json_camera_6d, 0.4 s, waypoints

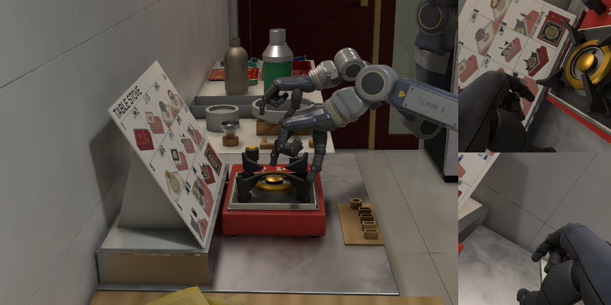R 115 -98 1608, -45 86 25, -89 -45 -5, 26, tips 15 18 125, 15 75 125, 6 44 74, -10 41 66, -21 39 60. L 125 30 1208, -28 94 19, 81 34 -48, 47, tips 15 -4 124, 15 -89 125, 6 -44 74, -10 -40 66, -22 -39 59. Base. Camera 605, -3 -94 -34
{"right": {"position": [0.115, -0.098, 1.608], "rotation": [-0.067, 0.248, -0.966, -0.891, -0.452, -0.055], "gripper": 0.026, "thumb": [0.015, 0.018, 0.125], "index": [0.015, 0.075, 0.125], "middle": [0.006, 0.044, 0.074], "ring": [-0.010, 0.041, 0.066], "little": [-0.021, 0.039, 0.060]}, "left": {"position": [0.125, 0.030, 1.208], "rotation": [0.518, -0.024, 0.855, 0.809, 0.339, -0.481], "gripper": 0.047, "thumb": [0.015, -0.004, 0.124], "index": [0.015, -0.089, 0.125], "middle": [0.006, -0.044, 0.074], "ring": [-0.010, -0.040, 0.066], "little": [-0.022, -0.039, 0.059]}, "base": [0.000, 0.000, 0.000]}

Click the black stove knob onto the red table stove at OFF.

{"right": {"position": [0.115, -0.098, 1.608], "rotation": [-0.067, 0.248, -0.967, -0.890, -0.452, -0.054], "gripper": 0.026, "thumb": [0.015, 0.018, 0.125], "index": [0.015, 0.075, 0.125], "middle": [0.006, 0.044, 0.074], "ring": [-0.010, 0.041, 0.065], "little": [-0.021, 0.039, 0.059]}, "left": {"position": [0.111, 0.066, 1.119], "rotation": [0.173, -0.055, 0.983, 0.910, 0.391, -0.138], "gripper": 0.047, "thumb": [0.015, -0.004, 0.124], "index": [0.015, -0.090, 0.125], "middle": [0.006, -0.044, 0.074], "ring": [-0.010, -0.040, 0.066], "little": [-0.021, -0.040, 0.059]}, "base": [0.000, 0.000, 0.000]}
